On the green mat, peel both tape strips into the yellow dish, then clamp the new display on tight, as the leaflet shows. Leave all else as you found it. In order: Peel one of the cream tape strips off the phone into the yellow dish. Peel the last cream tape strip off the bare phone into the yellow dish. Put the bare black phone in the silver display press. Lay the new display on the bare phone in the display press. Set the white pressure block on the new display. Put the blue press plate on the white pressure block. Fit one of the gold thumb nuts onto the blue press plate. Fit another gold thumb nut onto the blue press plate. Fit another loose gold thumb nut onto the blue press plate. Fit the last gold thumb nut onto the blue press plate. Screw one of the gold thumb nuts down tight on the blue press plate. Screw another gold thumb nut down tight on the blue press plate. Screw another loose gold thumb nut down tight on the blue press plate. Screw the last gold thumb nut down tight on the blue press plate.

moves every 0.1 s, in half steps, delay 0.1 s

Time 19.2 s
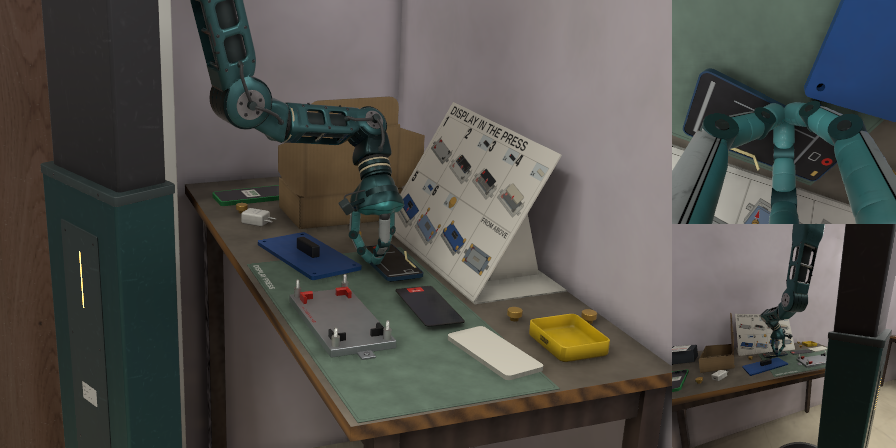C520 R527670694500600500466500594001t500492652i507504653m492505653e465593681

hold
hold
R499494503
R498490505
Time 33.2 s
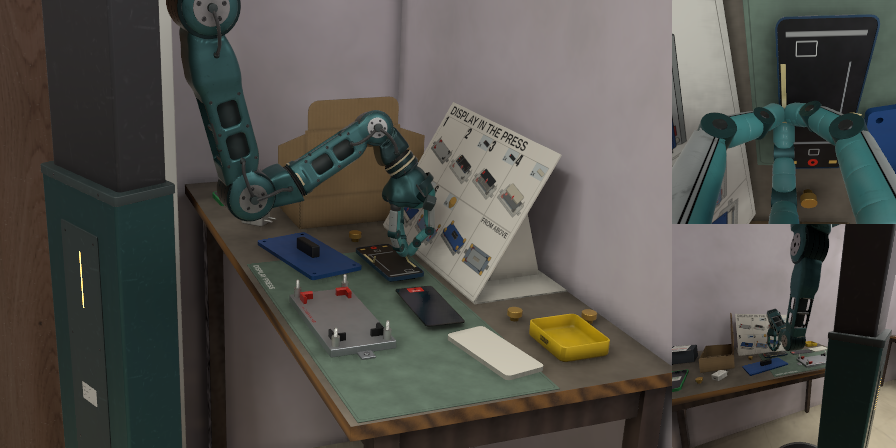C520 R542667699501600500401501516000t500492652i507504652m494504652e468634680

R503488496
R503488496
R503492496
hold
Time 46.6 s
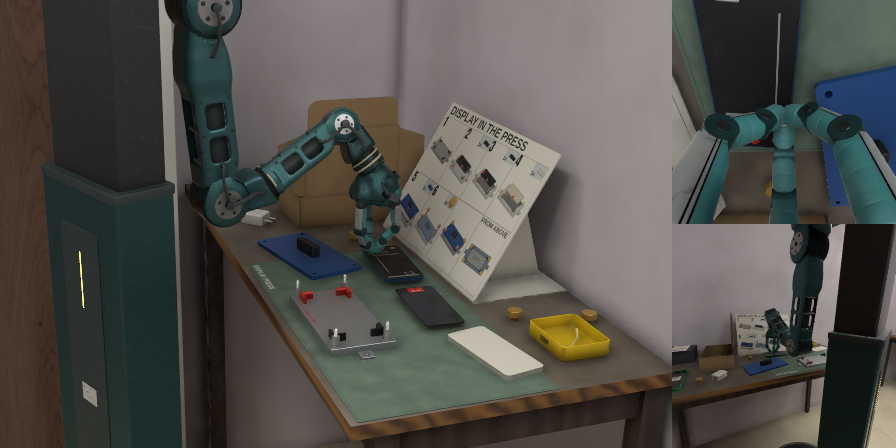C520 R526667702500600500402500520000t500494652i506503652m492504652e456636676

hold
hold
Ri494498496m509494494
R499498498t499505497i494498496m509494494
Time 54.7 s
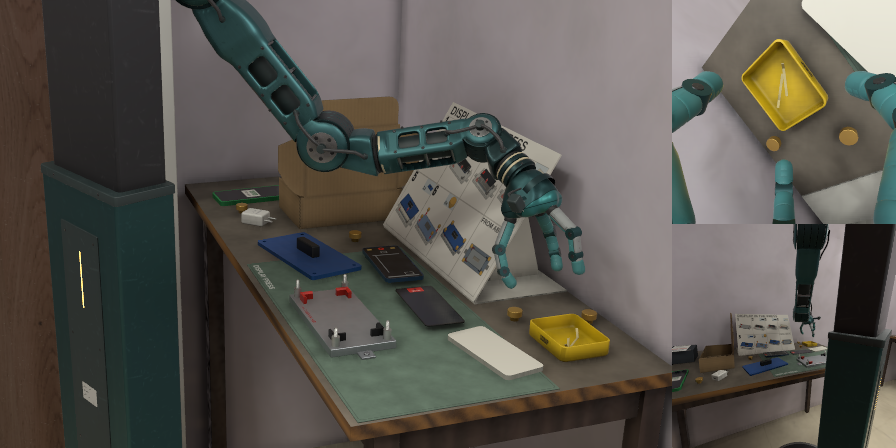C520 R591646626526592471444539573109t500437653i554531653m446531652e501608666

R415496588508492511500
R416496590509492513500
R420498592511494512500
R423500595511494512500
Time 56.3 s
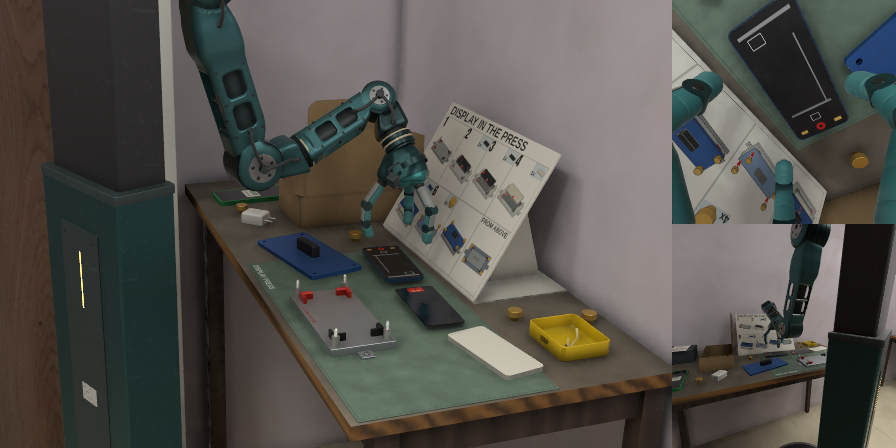C520 R539658697500600499430500571109t500437653i554531653m446531652e470621683

R500500500502500499500
hold
R500504500
R502528499500498500500
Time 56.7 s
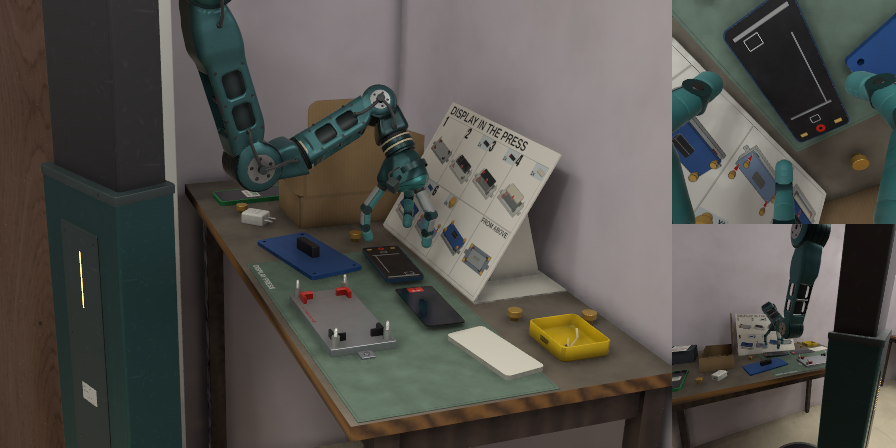C520 R539659697500600500430500571109t500437653i554531653m446531652e470622682

R502550499
R500552500
R500544500
R500534500
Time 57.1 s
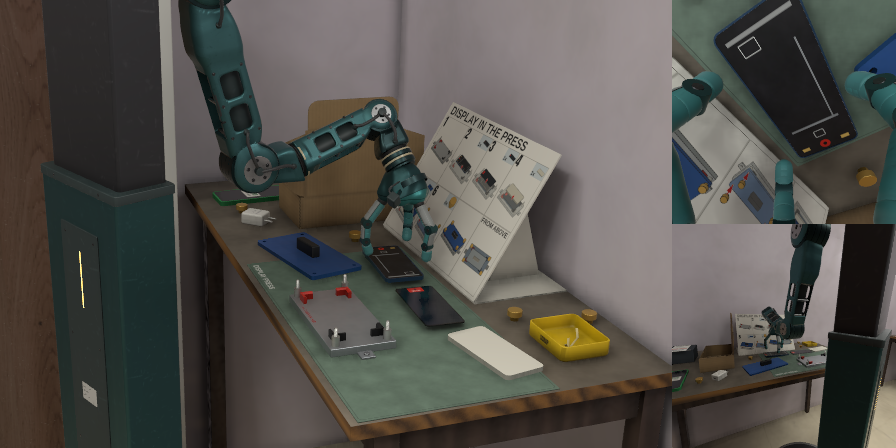C520 R539668697500600500429500570109t500437653i554531653m446531652e468622681

R500526500
R500514500
hold
hold
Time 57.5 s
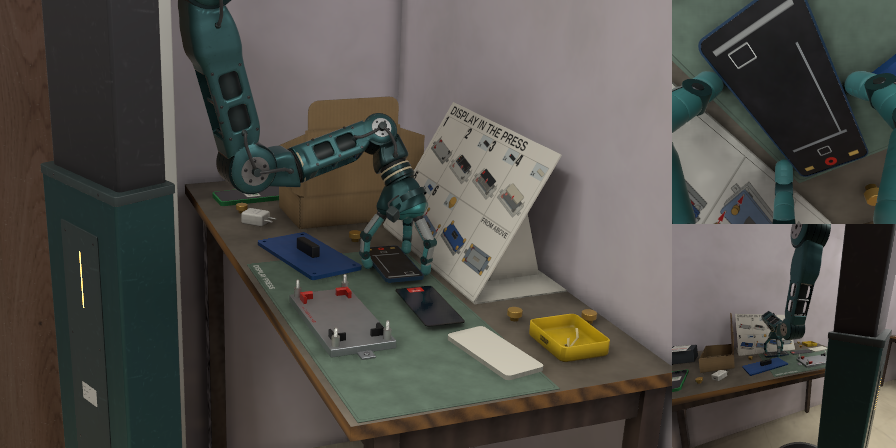C520 R539672697500600500429500570109t500437653i554531653m446531652e468622681

Ri491495500
Ri484491500
Ri485491500
Ri484491499
Rt500501500i484491499m501499500
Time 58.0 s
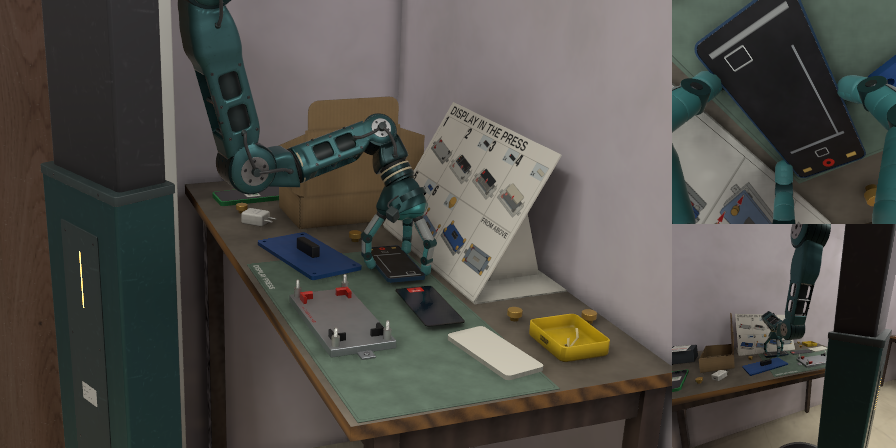C520 R539672697500600500429500570105t500436653i548528653m445532652e467622681

R500500500
Rt500502500m502498500
Rm503498500
Rt500503500m503498500
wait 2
R500492500
R500482500
R500468496
R497458490
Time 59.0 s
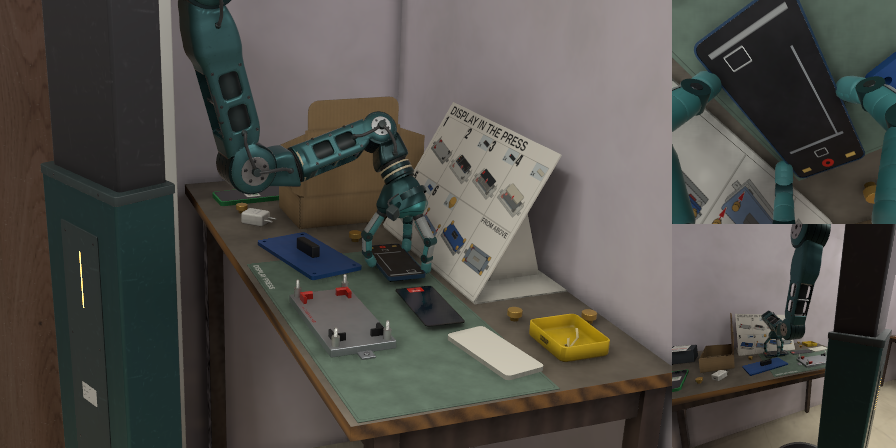C520 R539670697500600500429500570105t500436652i548528653m445532652e468622681

R489450470
R479448448
R470460426500498500500
R463478413
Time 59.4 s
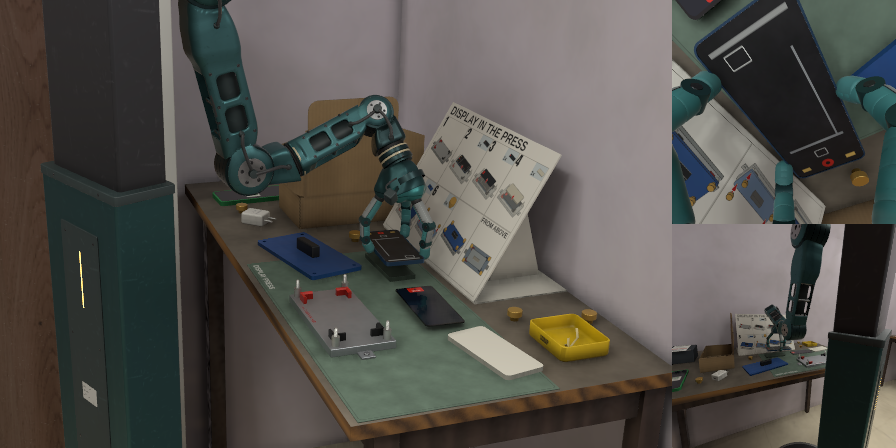C520 R536660690501600501429500570105t500436652i548528653m445532652e464623678

R462488407
R462492407498498501500
R462492407
R462492407498498501500
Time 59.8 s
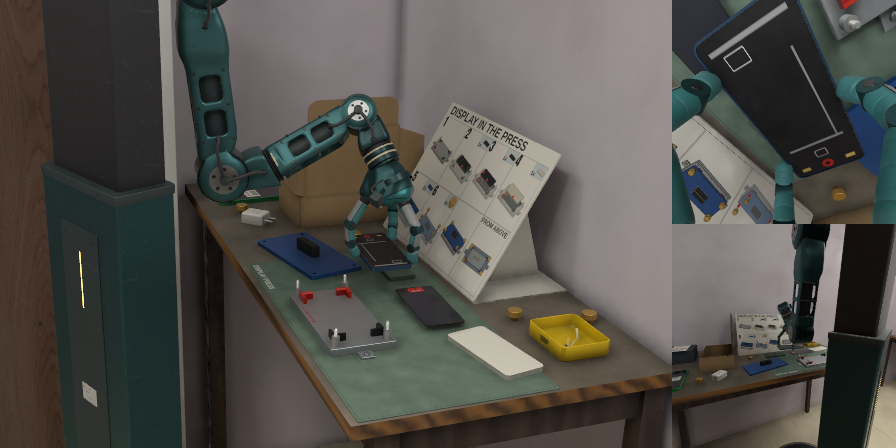C520 R528657670500600501428500569105t500436652i548528653m445532652e454624673

R462488407500498500500
R462488407500496500500
R464488406498494501500
R464494410498494501500
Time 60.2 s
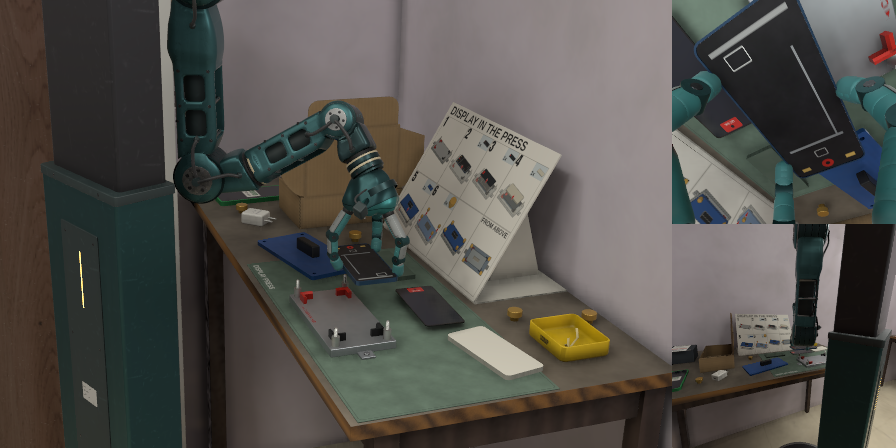C520 R521655650500600501426499567105t500436652i548528653m445532652e448624674

R471510423497494499500
R477526440497496499500
R486530465
R493526486498498501500
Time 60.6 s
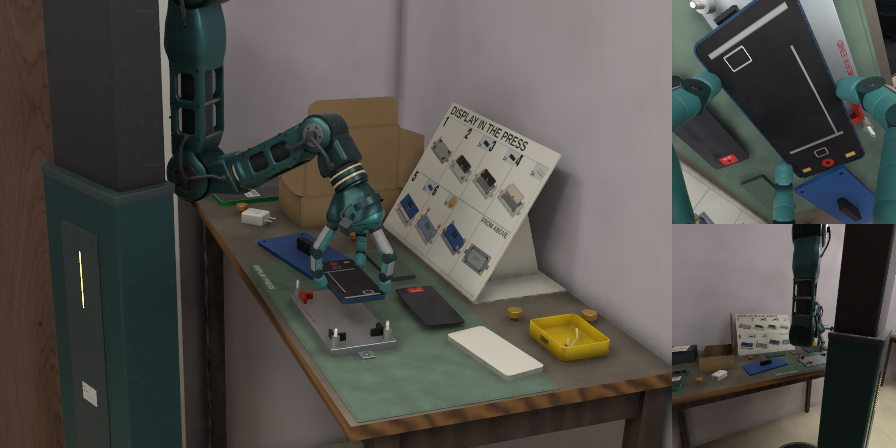C520 R515658635500600501424500565105t500436652i548528653m445532652e446624675

R496516497
hold
hold
hold
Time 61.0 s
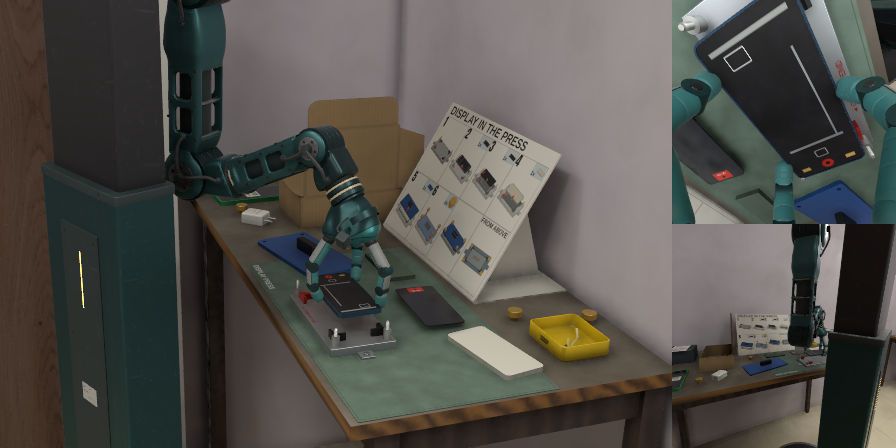C520 R514661635500600500423500564105t500436652i548528653m445532652e446624676

R497516504500502500500
R495530507
R495532507500502500500
R496522502
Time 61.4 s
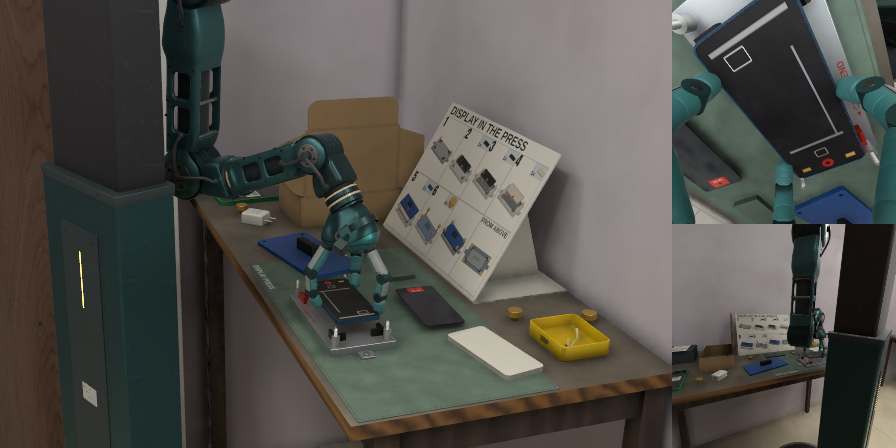C520 R514665636500600500424500565105t500436652i548528653m445532652e444624677

R498516501
R500514500
R500514500
R500512500
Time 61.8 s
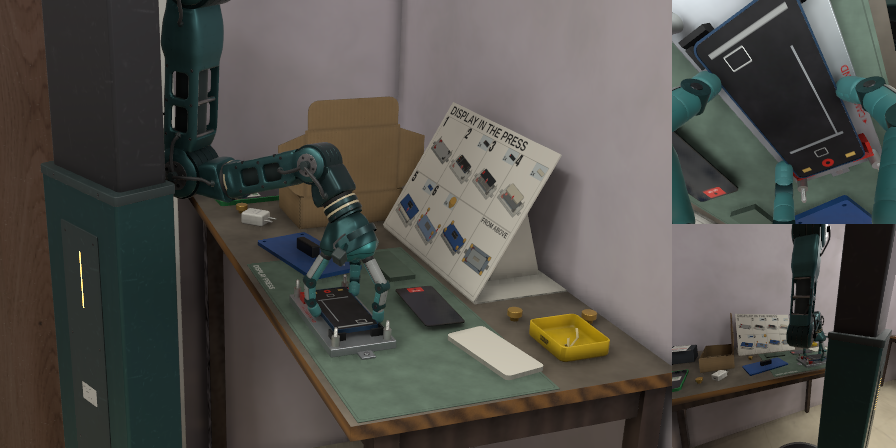C520 R513669636500600500424500565105t500437652i548528653m445532652e442624678

R500508500
hold
hold
R500502500502500499500t500501500i492496500m501499500
Rt500501500i500500501m501500500
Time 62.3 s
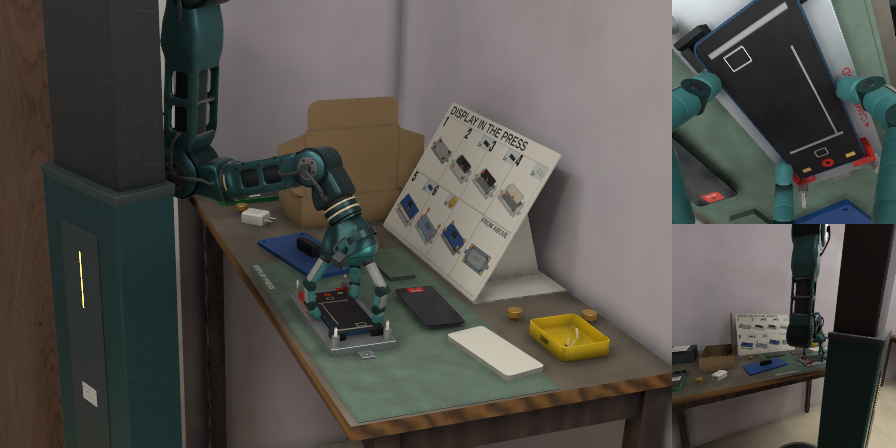C520 R513670636500600500424500565105t500437652i548528653m445532652e443624677

R500500500t500499500i501500500m499501500
Rt500498500i501501500m498501500
R500498500t500497500i501501500m497502500
R500496500t500497500i502501500m497502500
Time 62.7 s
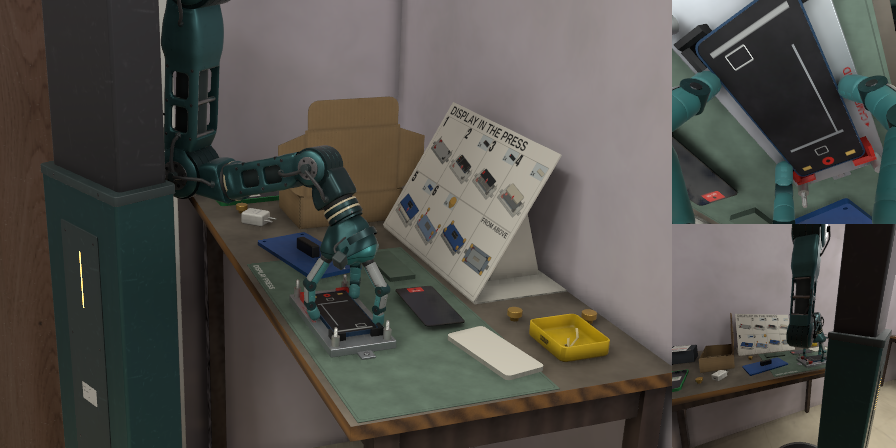C520 R513670636500600500424500565108t500435652i550529653m444533652e443624677

R500492500i502501500
R498488501
R498482501m498501500
R500480500i502501500
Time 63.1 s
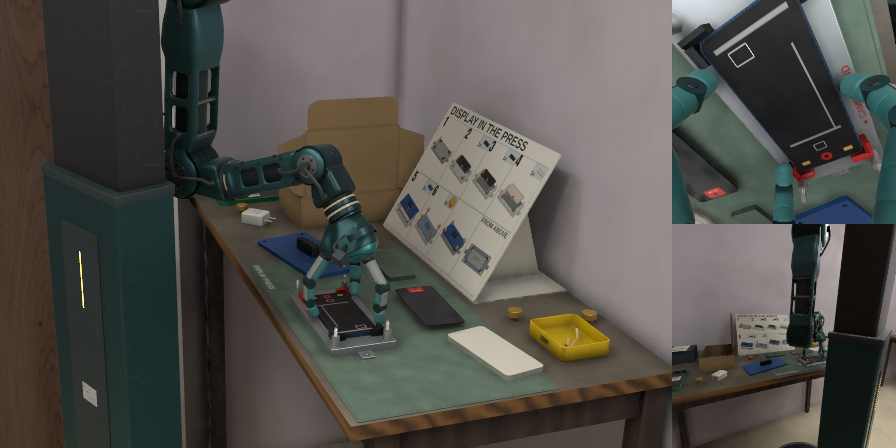C520 R513669636500600501424500565112t500433652i551530653m442534652e443624677

R500486500t500501500i504502500m501500500
R500494500i504502499m502499500
Ri503502499
Rt500501500i502501499m502499500
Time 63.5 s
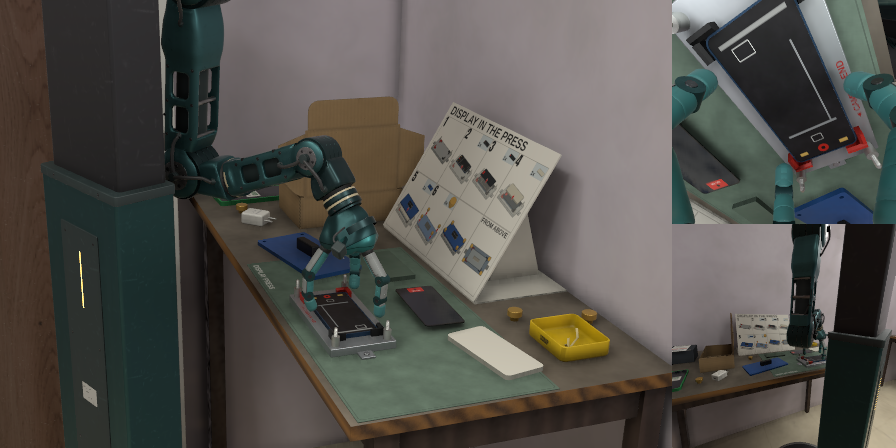C520 R513666636500600501424500565115t500433652i555532653m442534652e443624677

R500496500t500504500i499499499m503498500
R503480501500502500500i496498500m504498500
R511462503499508498500t500513500i484491500m516491500
R538460512500518496500t500502500i499499500m502499500
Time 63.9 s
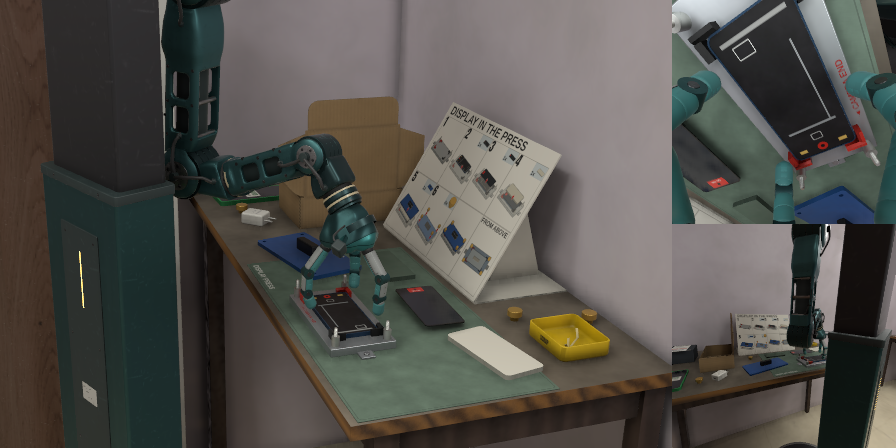C520 R514663636501600501425500566108t500437652i553531652m446531652e444624676

R568466523499530494500t500508500i490494500m512493500
R596468533500546491500t500496500i507504500m494503500
R606470539501562493500
R600474540504580498500
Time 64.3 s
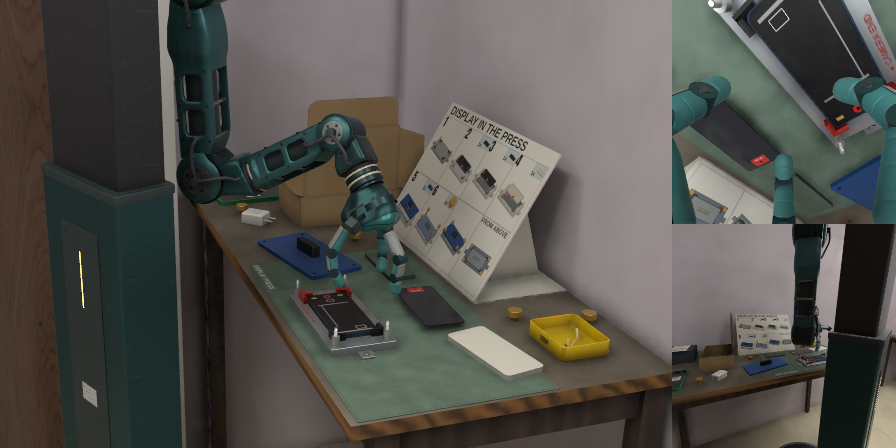C520 R529656641506600499445504583096t500442653i548528653m452528653e460624671

R585482537505592502500
R562506528506590506500
R544532520504578507500
R523538510503552505500
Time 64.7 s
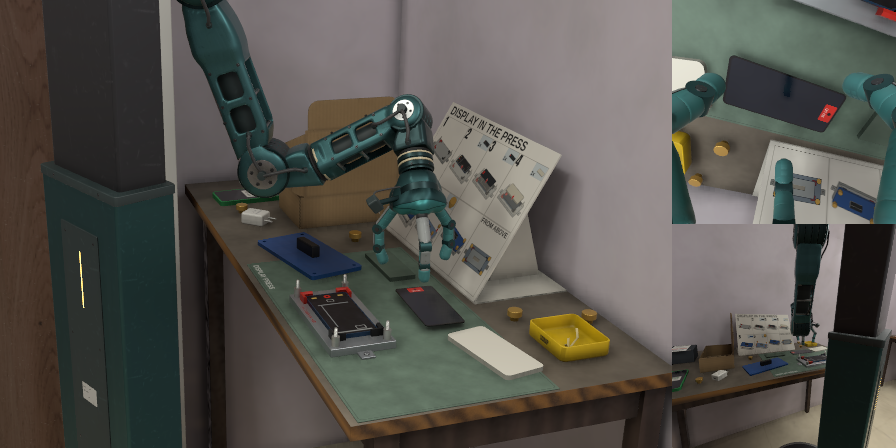C520 R545655648503600499504501600105t500439653i553531653m447531652e484618671

R508528503502524504500
R500514500501508502500
hold
hold
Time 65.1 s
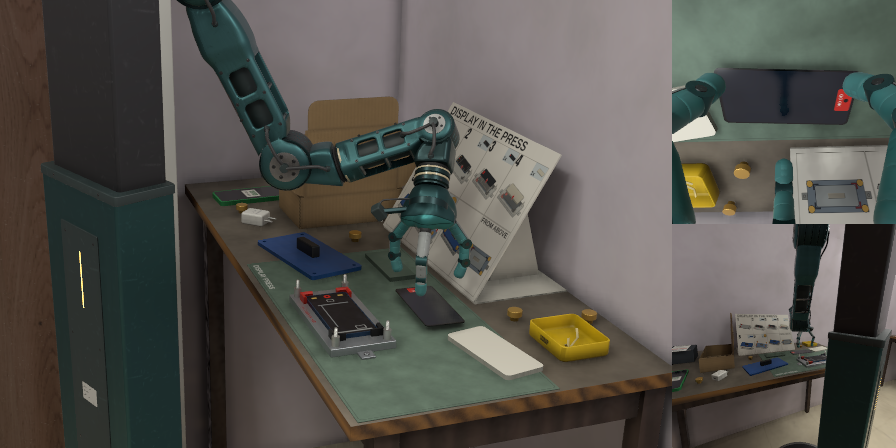C520 R547660649500600500522500598105t500439653i553531653m447531652e486617671

R495526503502500499500
R493552504502502499500
R492556502
R496544502500502500500
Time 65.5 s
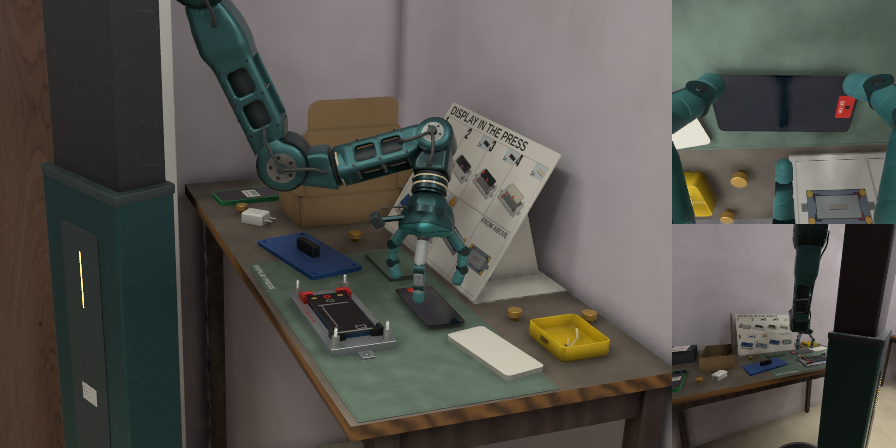C520 R546666649500600500523500597105t500439653i553531653m447531652e484618671

R498534501
R500526500
R500514500
R500506500
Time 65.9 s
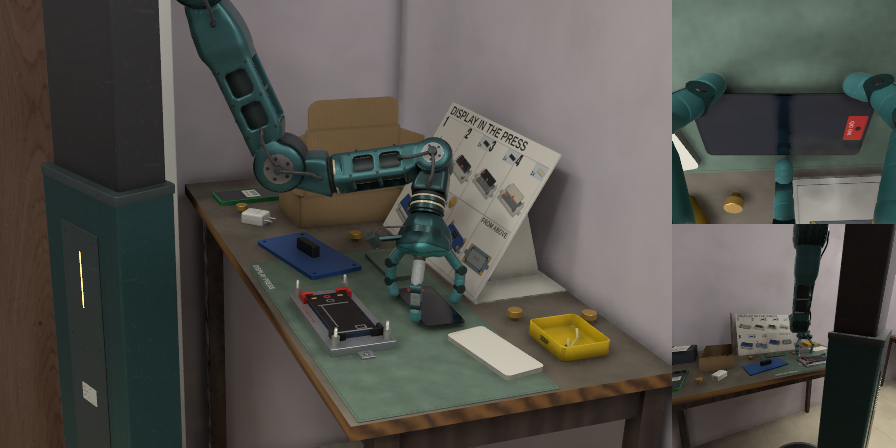C520 R546673649500600500524500597105t500439653i553531653m447531652e484618671

hold
hold
Rm506496500
hold
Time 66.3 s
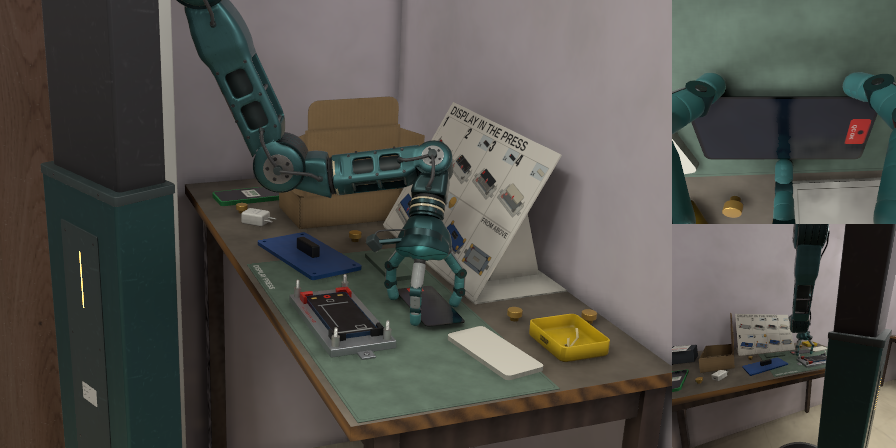C520 R546674649500600500524500597105t500439653i553531653m447531652e484618671

Rm506496500
Rm506496500
hold
hold
Ri499500500
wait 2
R500492500
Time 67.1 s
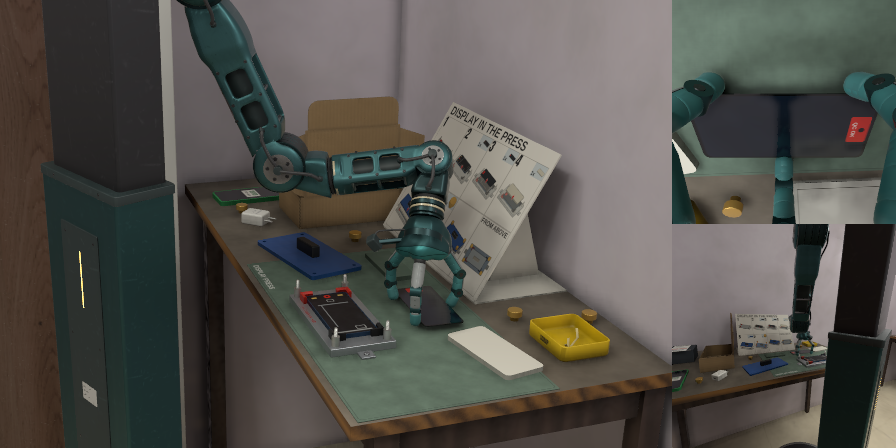C520 R546673649500600500524500597102t500439653i554531653m453527653e484618671

R500482500
R497468499500498500500
R494458497
R477450487500494500500
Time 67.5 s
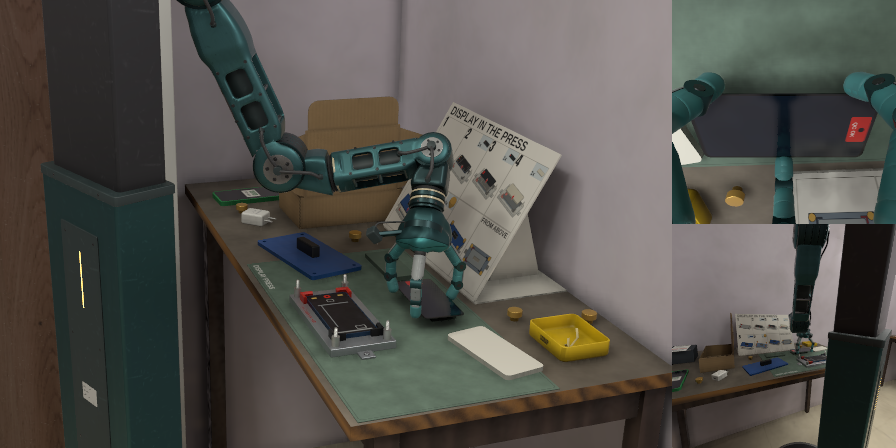C520 R545667649500600500523500597102t500439653i553531653m453527653e483618671

R458448479502492499500
R434462469500492500500
R417478462500494500500
R407486461
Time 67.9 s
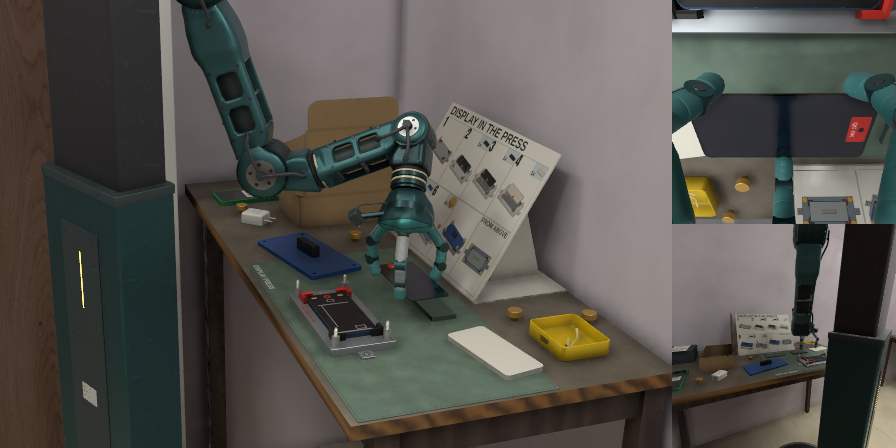C520 R533659643501600501517499598102t500439653i553531653m453527653e473621670

R407484465
R410484466499502503500
R416488470
R434508478
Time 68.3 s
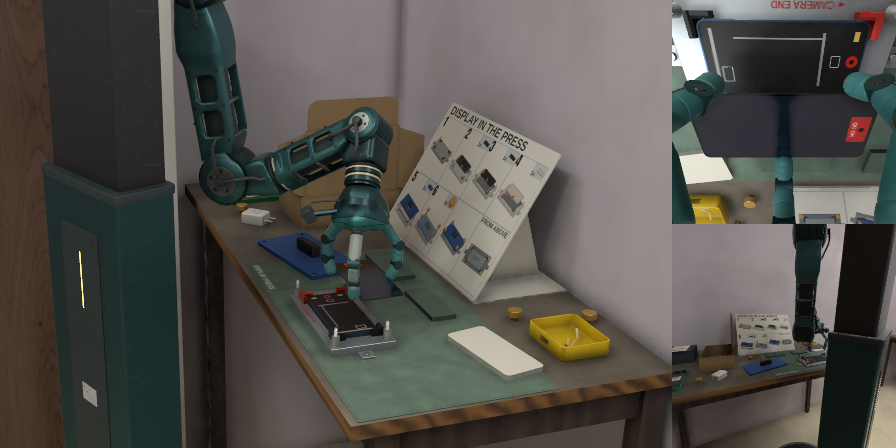C520 R514656636501600501518499598102t500439653i553531653m453527653e458624671

R454526486
R476532492498500501500
R492526497
R500516500
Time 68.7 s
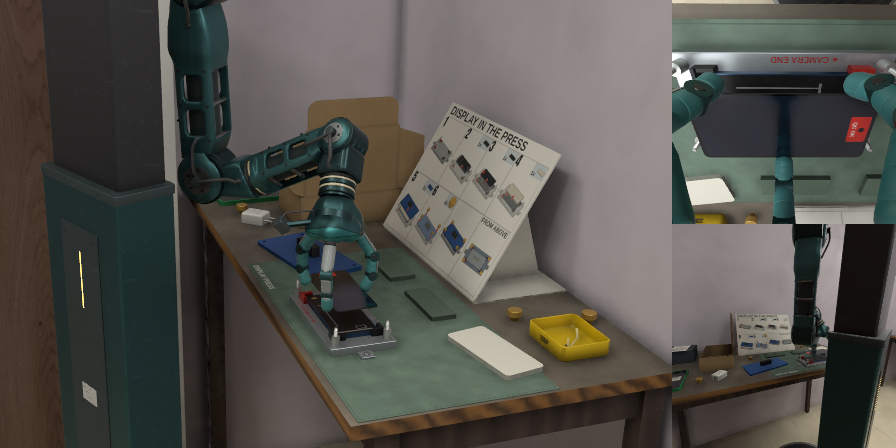C520 R507661634501600500518500598102t500439653i553531653m453527653e452624673

hold
hold
hold
R500514500500502500500
R500528500
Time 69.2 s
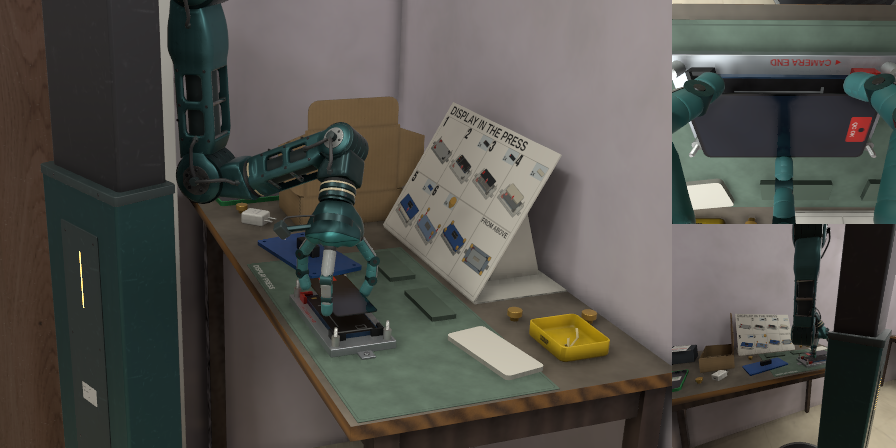C520 R508663634500600500518500598102t500439653i553531653m453527653e451624673

R500528500
R500520500499500498500
R500514500
R500512500
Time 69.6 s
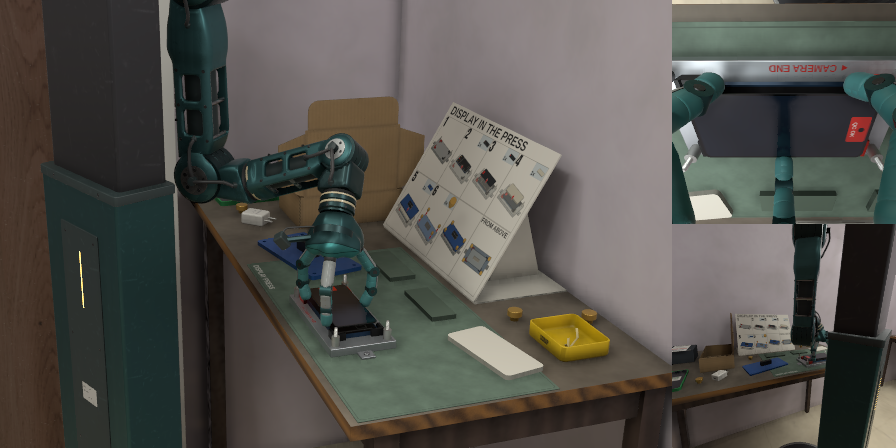C520 R507668634501600500519500598102t500439653i553531653m453527653e450624674

hold
hold
hold
Rm494504500
hold
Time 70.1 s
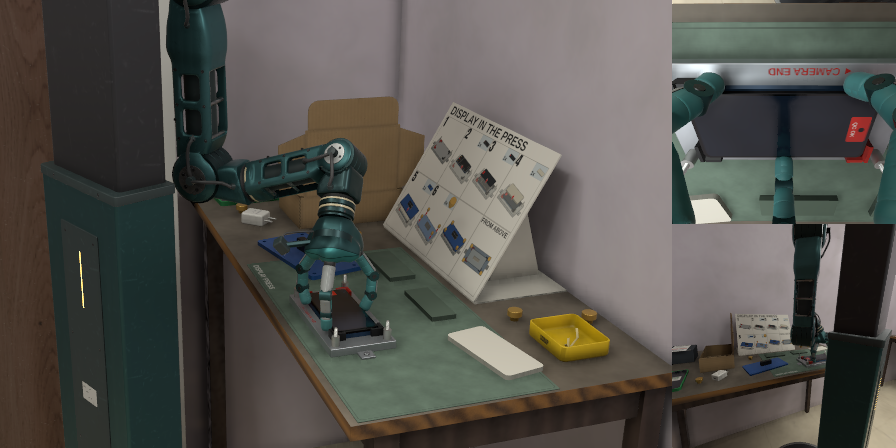C520 R508669634501600500519500598102t500439653i553531653m453527653e450624674

Rm494504500
hold
Rm499500500
hold
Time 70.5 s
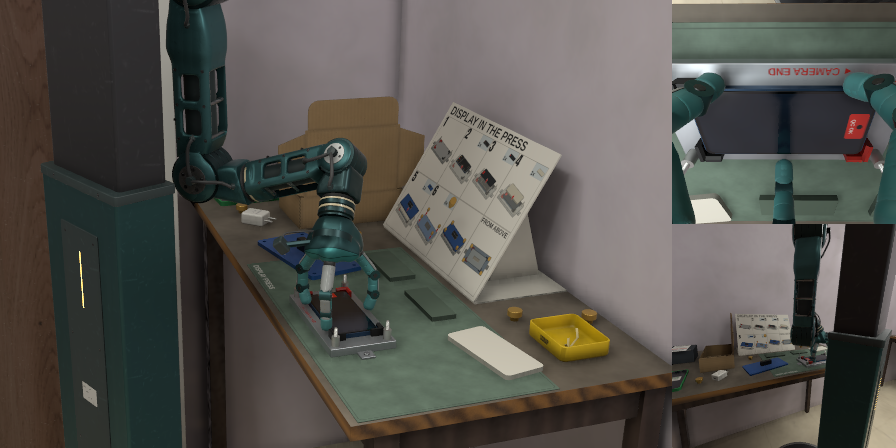C520 R508669634501600500519500598106t500439653i553531653m446531653e450624674

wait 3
R501480502t500498500i502501500m499501500
R504458500
R520440492502498499500t500498500
R543436479502496499500
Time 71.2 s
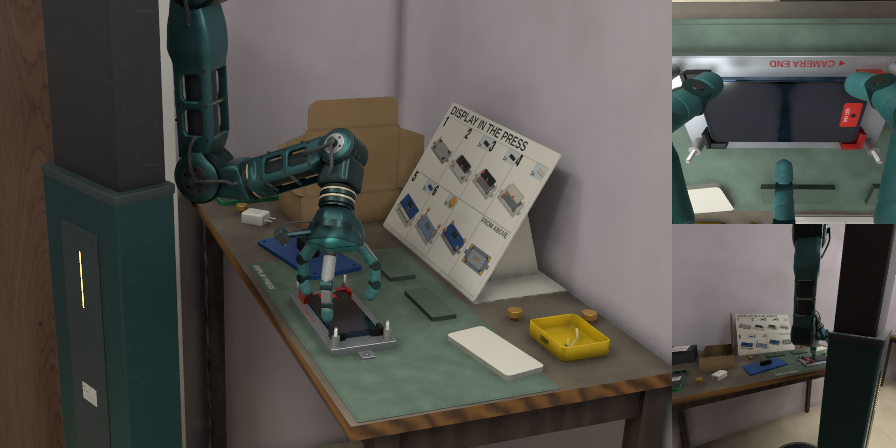C520 R509662633501600500518500598109t500437653i555532653m446531653e453624672

R577452466502492499500
R604474457502490499500
R617488452502490499500
R618492449499492498500
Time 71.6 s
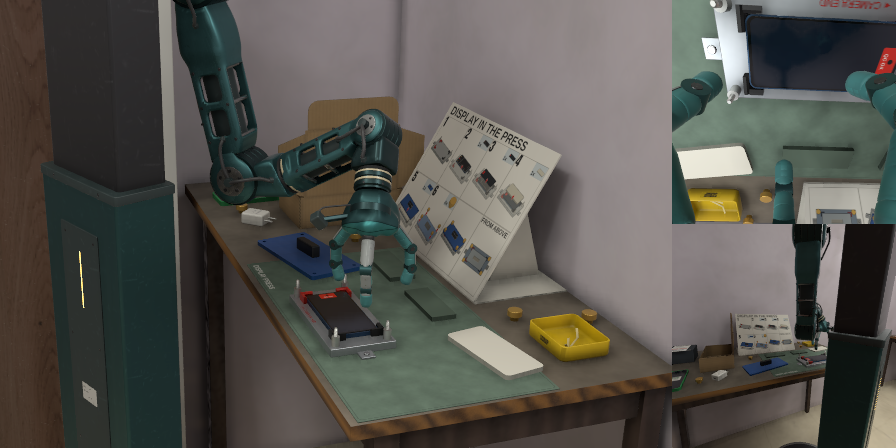C520 R529655625502600502512498599109t500437653i555532653m446531653e473621664

R616490450499492498500
R615488453501490497500
R617488452500490496500
R615494453498490496500
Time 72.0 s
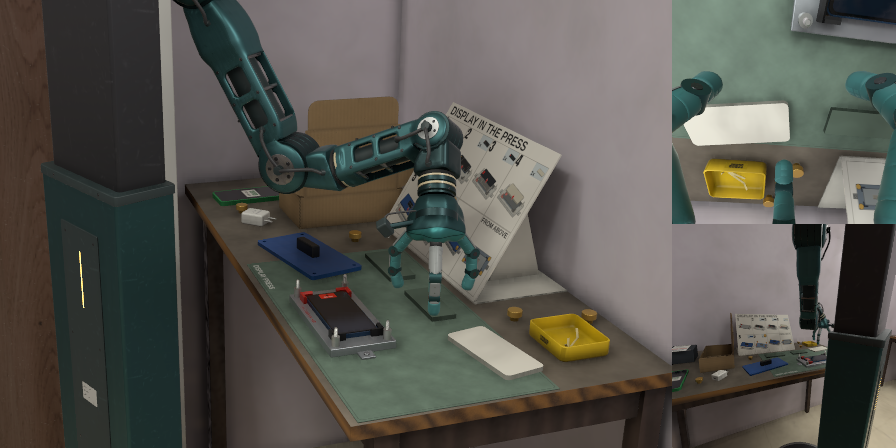C520 R553653615502600502505498600109t500437653i555532653m446531653e493611655

R603516459498492496500
R582538468500492496500
R547544482
R519536492
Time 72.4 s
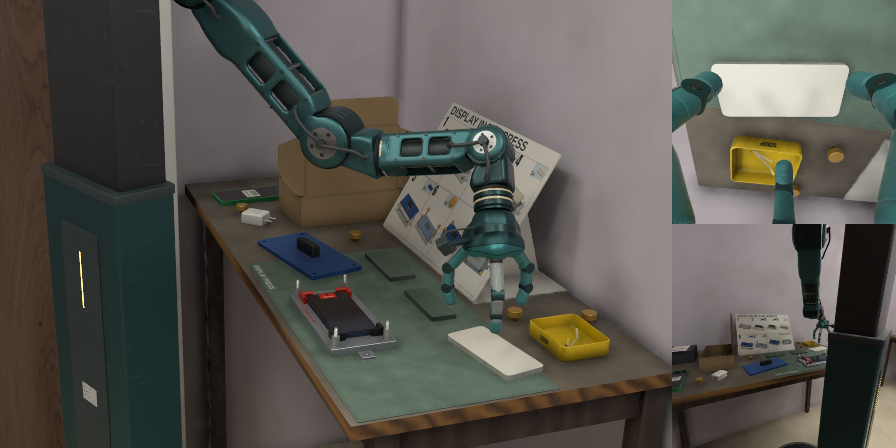C520 R570658608503600503500497600110t500437653i555532653m445531653e507599649

R502522499499498498500
hold
hold
R500502500
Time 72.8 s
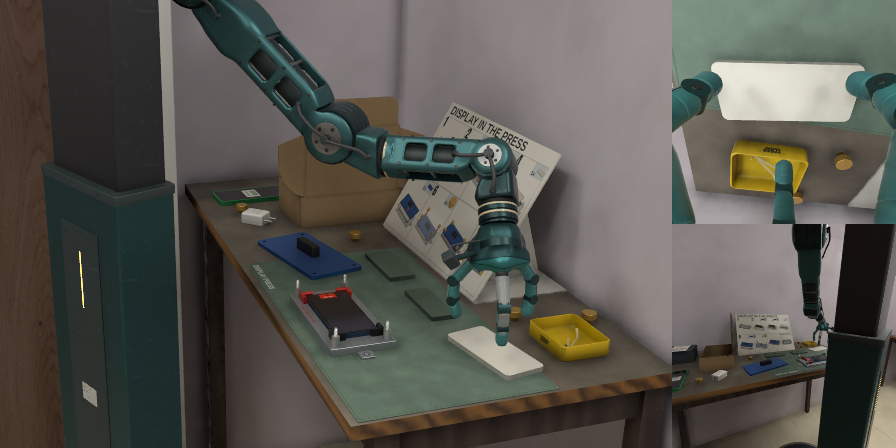C520 R571661608504600503499497600110t500437653i555532653m445531653e507598649

hold
R498504501
R494518501500502500500
R488534502500504500500
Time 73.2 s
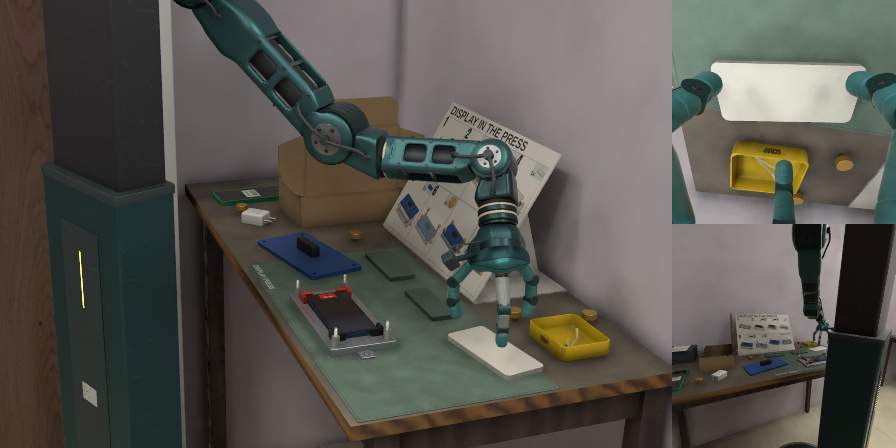C520 R570662608504600502499498600110t500437653i555532653m445531653e507599649

R487546500500504500500
R493546499
R498536501
R500524500
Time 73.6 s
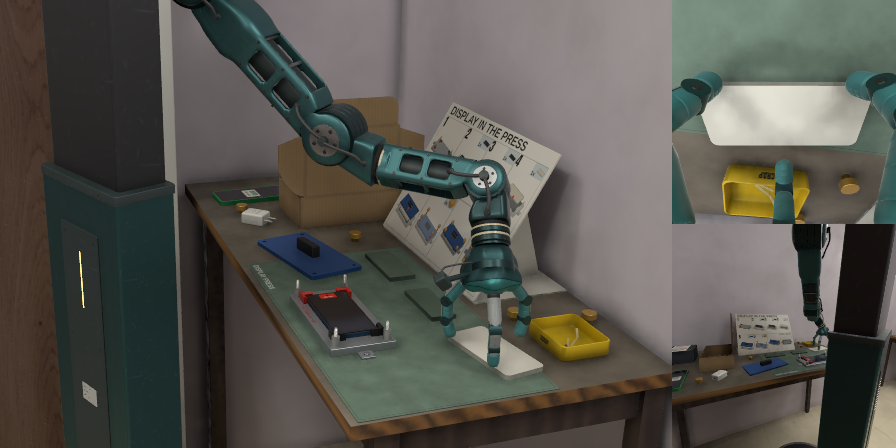C520 R568671608504600503501497600110t500437653i555532653m445531653e507599649

R500520500
R500518500
hold
hold
